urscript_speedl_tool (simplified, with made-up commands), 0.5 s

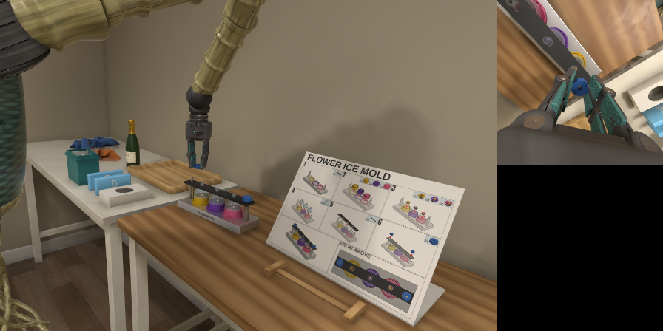R -165 276 1094, -1 100 1, -99 -1 14, 27. Base. Camera 451, 1 25 97, 100 -6 0

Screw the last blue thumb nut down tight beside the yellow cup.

speedl(in_tool([-0.012, 0.050, 0.027, 0.01, 0.01, -0.46]), a=5)
rq_move(215)
set_base([0.000, 0.000, 0.000])
